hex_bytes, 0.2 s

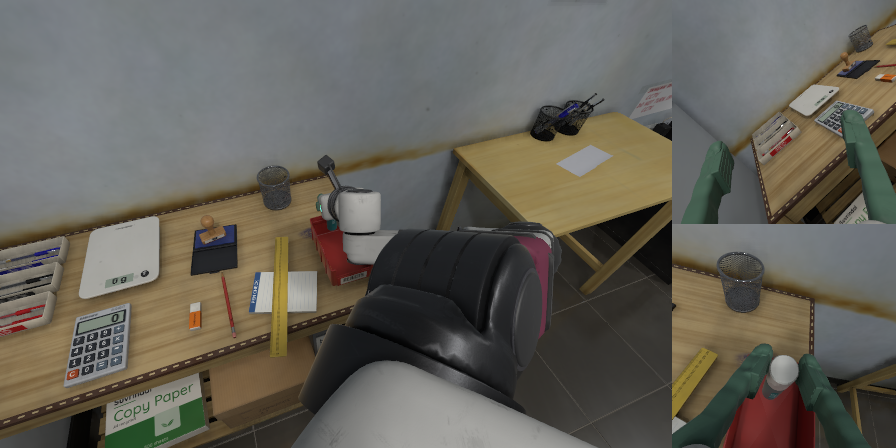R -11 504 536, -23 60 76, 96 0 29, 23. L -554 463 -8, -2 7 100, 94 35 -1, 100. Camera 671, 0 74 67, 100 0 0

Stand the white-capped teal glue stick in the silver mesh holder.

8FB7F973F800800800DB1800800800800800800000
